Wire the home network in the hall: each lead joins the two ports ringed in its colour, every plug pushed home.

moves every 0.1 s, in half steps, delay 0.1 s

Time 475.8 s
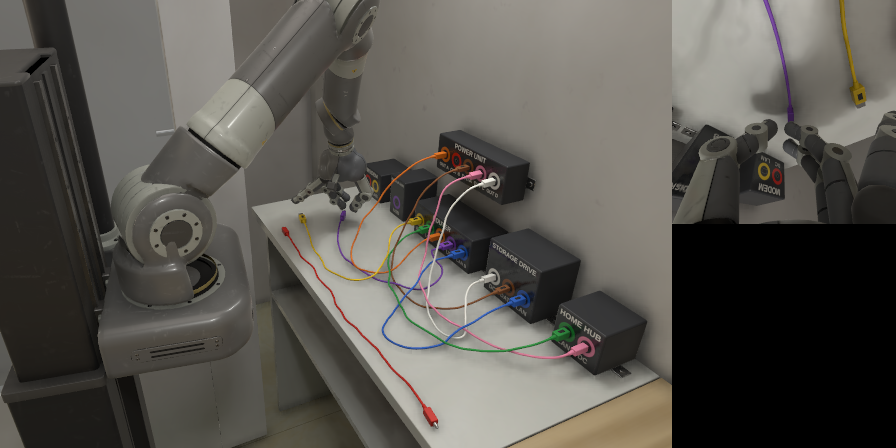C527 R505646561506596526404498529008t500479676i530625657m500511678r470509677e501522464

R487508505491496500500
R493504501
hold
hold
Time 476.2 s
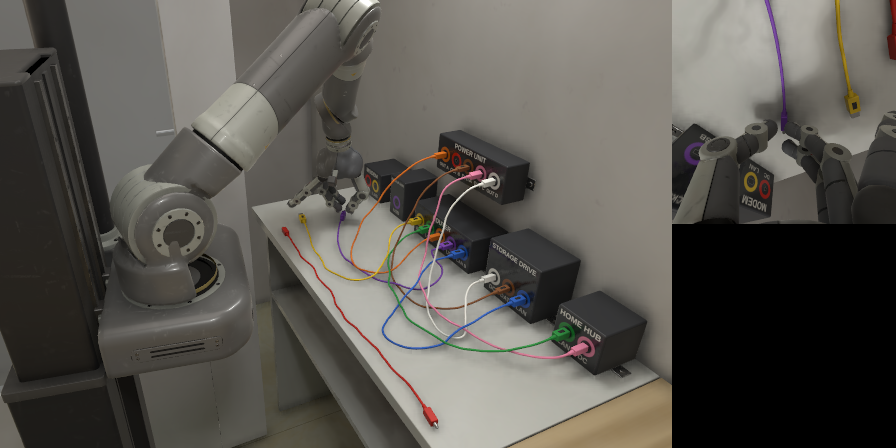C527 R503648562505598520403500525008t500479676i530625657m500511678r470508677e501523467

hold
R501502498500494500500
R503508497500490500500
R504510500
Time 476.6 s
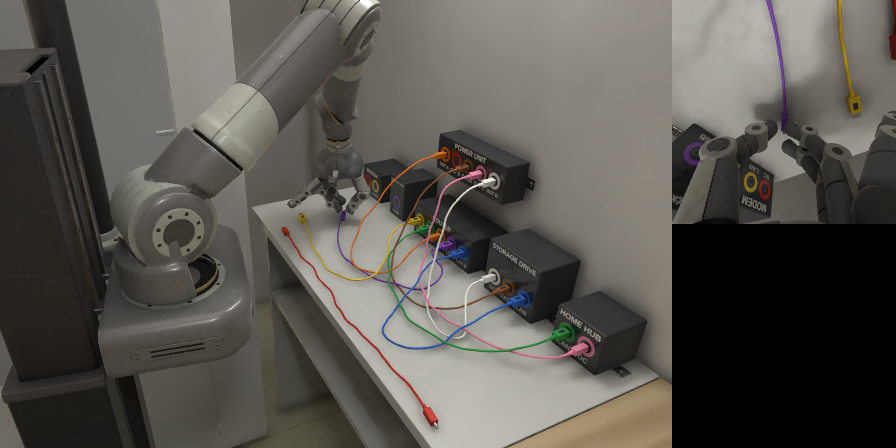C527 R503648562505598520402500522008t500479676i530625657m500511678r470508677e502524466

R502508501500498500500
hold
R501500498m500500501
R505500498
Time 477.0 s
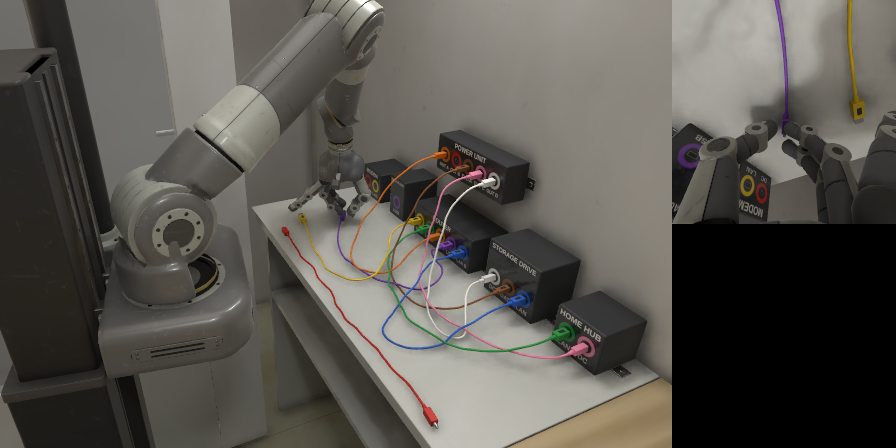C527 R504649562504598520402500520008t500479676i530625657m500510677r470508677e502525467

R508498497
R511498496m500500501
R512498497
R512500499m500499500
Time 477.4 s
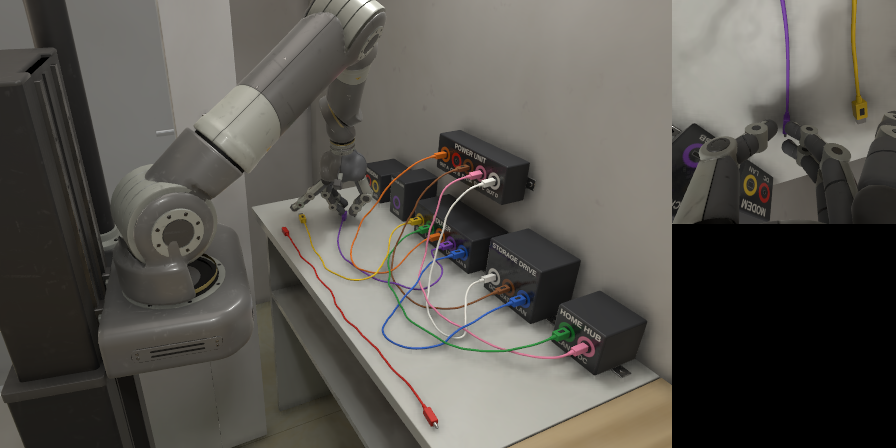C527 R506649561504598520402500520009t500479676i530625657m500511679r470508677e503525466

R512500499m500498498
R512502497m500497497
R511504496m500498498
R510504498m500501500
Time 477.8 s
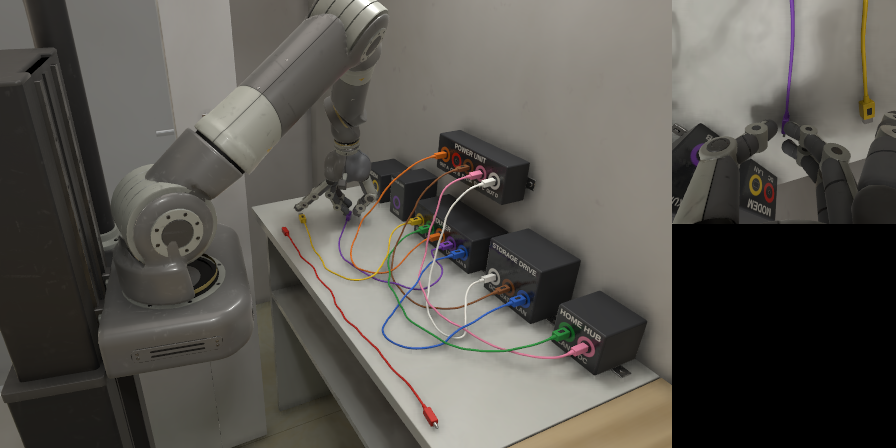C527 R508649561504598520402500520006t500479676i530625657m500509677r470508677e504525465

R510506498m500503501
R508508497m500505503
R505504498m500502502
R503502499
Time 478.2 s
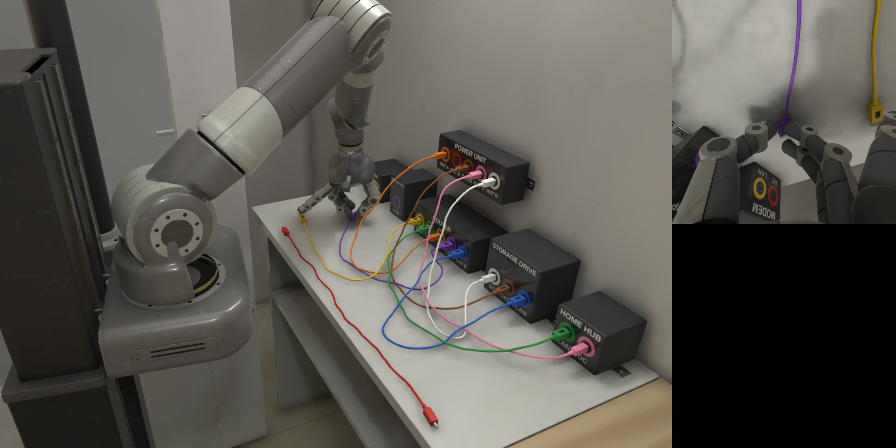C527 R510650560504598520402500520010t500479676i530625657m500512678r470508677e505526465

Rm500497500
R502502501m500496499
Rm500495498
Rm500495497
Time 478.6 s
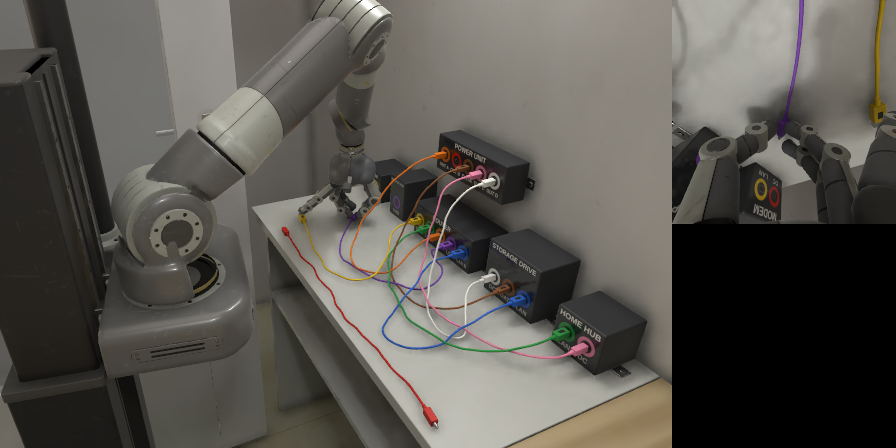C527 R510651560504598520402500520008t500479676i530625657m500510679r470508677e505527465

Rm500499499
Rm500502500
Rm500503501
R498498499500502500500
